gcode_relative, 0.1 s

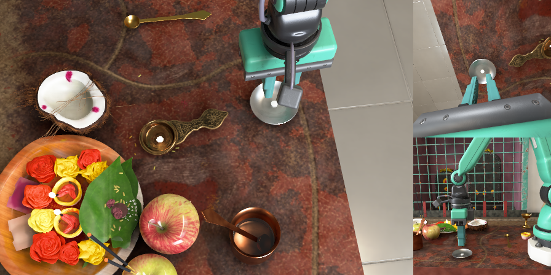R 209 241 58, 0 0 -100, 75 -66 0, 19. Camera 552 405 748, -29 -26 -92, -63 78 -2

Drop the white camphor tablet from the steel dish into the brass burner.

G91 G1 X-0.8 Y-0.5 Z-0.6
